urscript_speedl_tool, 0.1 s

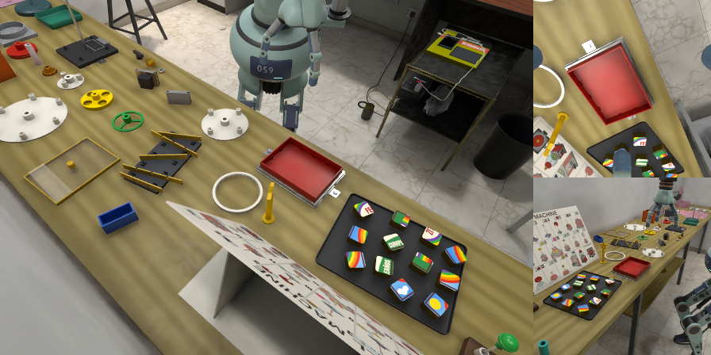R 83 371 635, 0 100 0, 99 0 -10, 129, tips 0 -72 147, 63 36 147, -63 36 147. Base. Camera 609, 3 78 63, 100 -4 0

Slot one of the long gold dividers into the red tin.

speedl(in_tool([-0.054, -0.084, 0.037, 0.00, 0.00, 0.18]), a=5)
rq_move(49)
set_thumb([0.000, 0.024, 0.001])
set_index([-0.054, -0.033, 0.002])
set_middle([0.054, -0.033, 0.002])
set_base([0.000, 0.000, 0.00])
